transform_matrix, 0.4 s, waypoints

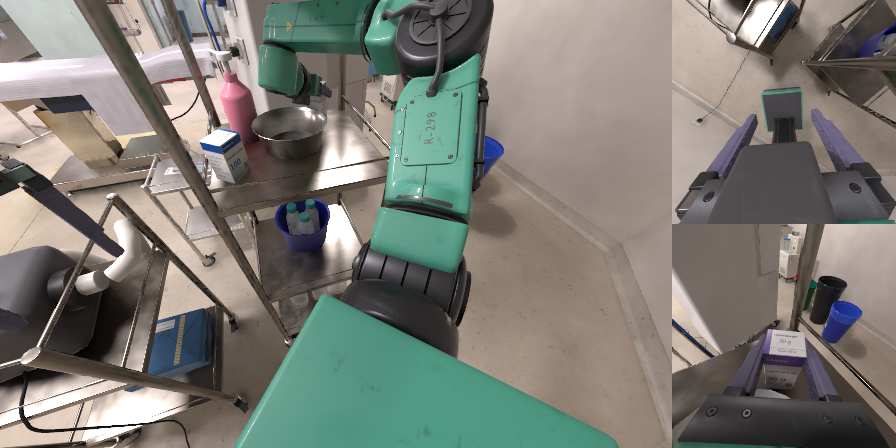R 438 -651 87, 16 -89 -43, -98 -18 0, 44. L 389 -42 100, 0 0 -100, 0 -100 0, 80. Camera 89 -72 311, 30 -59 -75, -89 -46 0
right matrix: 0.081 -0.984 0.161 0.438 -0.422 -0.180 -0.889 -0.651 0.903 0.004 -0.430 0.087; gripper: 0.044
left matrix: 1.000 0.002 -0.002 0.389 0.002 -1.000 0.002 -0.042 -0.002 -0.002 -1.000 0.100; gripper: 0.080

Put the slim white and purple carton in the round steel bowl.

right matrix: 0.146 -0.937 0.317 0.455 -0.403 -0.349 -0.846 -0.642 0.904 -0.004 -0.428 0.157; gripper: 0.042
left matrix: 1.000 0.002 -0.001 0.389 0.002 -1.000 0.000 -0.041 -0.001 0.000 -1.000 0.100
